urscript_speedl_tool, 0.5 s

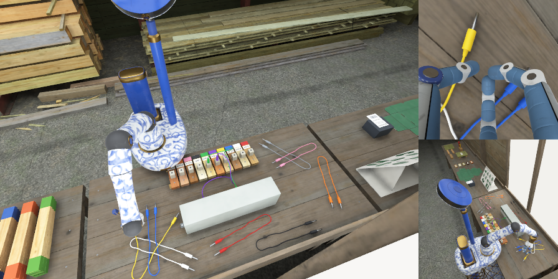R -399 1046 371, -32 84 43, 81 2 58, 10, tips 0 -22 144, 8 4 142, -7 4 142. Base. Camera 1092, -2 77 64, 100 3 0

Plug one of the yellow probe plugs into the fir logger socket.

speedl(in_tool([-0.080, 0.126, -0.083, -0.62, 0.00, 1.09]), a=5)
rq_move(213)
set_thumb([0.000, -0.009, 0.010])
set_index([0.038, 0.022, 0.020])
set_middle([-0.035, 0.021, 0.022])
set_base([0.000, 0.000, 0.000])
